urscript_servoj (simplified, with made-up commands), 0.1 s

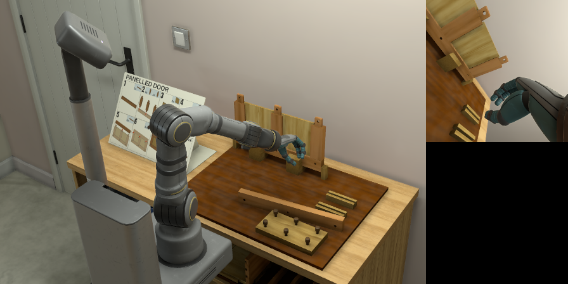R joints -20 -7 -31 132 -99 16 82, 473 -137 189, 21 -38 -90, 95 -15 28, 20, tips 13 23 105, 20 55 105, 6 55 105. Torso joints 574. Base. Camera -887 -927 1269, 65 53 -54, 60 -80 -6
servoj([-0.3444, -0.1220, -0.5467, 2.3065, -1.7245, 0.2839, 1.4346])
rq_move(193)
set_thumb([0.013, 0.023, 0.105])
set_index([0.020, 0.055, 0.105])
set_middle([0.006, 0.055, 0.105])
set_torso([0.574])
set_base([0.000, 0.000, 0.0000])

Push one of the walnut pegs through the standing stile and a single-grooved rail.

servoj([-0.2704, -0.1511, -0.7044, 2.3998, -1.8727, 0.0234, 1.4544])
rq_move(191)
set_thumb([0.013, 0.022, 0.104])
set_index([0.020, 0.056, 0.106])
set_middle([0.006, 0.056, 0.105])
set_base([0.000, 0.000, -0.0003])
